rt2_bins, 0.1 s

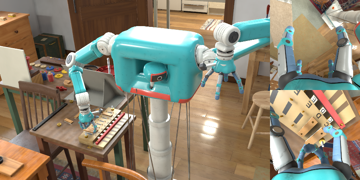R 178 -374 74, -4 0 -100, 100 0 -4, 71, tips 0 -102 103, 38 0 125, 0 -17 79, -38 0 125. L 269 379 559, 0 0 -100, 1 -100 0, 126, tips 0 73 123, 73 0 123, 0 -73 123, -73 0 123. Base. Camera 1318 573 1162, -76 -41 -50, -45 89 -6

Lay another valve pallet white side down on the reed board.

0 128 128 126 128 128 128 111 128 128 128 128 128 128 128 128 128 128 128 128 128 128 128 128 128 128 0 128 128 128 128 128 128 128 128 128 128 128 128 128 128 128
